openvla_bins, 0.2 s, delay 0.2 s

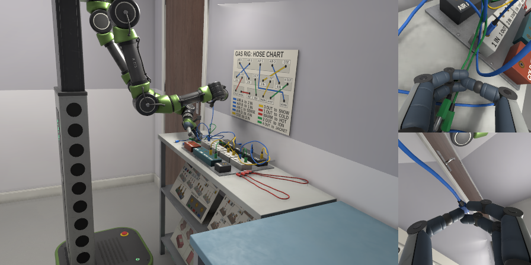R 74 -241 1715, -28 -31 91, -83 -40 -40, 0, tips 0 -9 130, 12 11 131, -12 -1 129. L -6 48 1753, 44 83 -34, -52 -7 -85, 0, tips 0 2 127, 12 -2 129, -12 -2 128. Base. Camera 1334, 3 -97 -24

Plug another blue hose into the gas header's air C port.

127 109 124 145 131 131 0 128 129 127 128 128 128 128 128 128 128 128 128 128 128 128 0 128 128 128 128 128 128 128 128 128 128 128 128
